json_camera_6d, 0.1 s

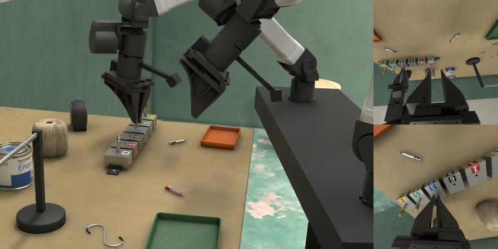R -116 -15 1282, -17 89 42, -67 21 -71, 7. L 22 -27 1072, -66 69 31, -12 32 -94, 24. Camera 461, 4 -95 -32
{"right": {"position": [-0.116, -0.015, 1.282], "rotation": [0.725, 0.401, -0.559, -0.668, 0.212, -0.714], "gripper": 0.007}, "left": {"position": [0.022, -0.027, 1.072], "rotation": [0.744, 0.656, 0.125, -0.120, 0.316, -0.941], "gripper": 0.024}}

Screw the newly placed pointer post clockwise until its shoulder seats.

{"right": {"position": [-0.117, -0.015, 1.282], "rotation": [0.379, 0.468, -0.798, -0.919, 0.090, -0.384], "gripper": 0.000}, "left": {"position": [0.022, -0.027, 1.072], "rotation": [0.745, 0.656, 0.125, -0.120, 0.315, -0.941], "gripper": 0.024}}
